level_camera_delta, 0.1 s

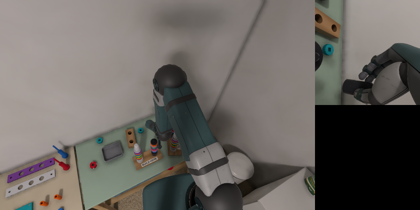R -14 851 516, 29 80 52, -88 0 48, 18, tips 15 28 124, 23 60 125, 6 63 126. Base. Camera 1083, 0 78 63, 100 0 0

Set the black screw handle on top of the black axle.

R496472453499495500497t499503500i500501500m500497499 B500500500
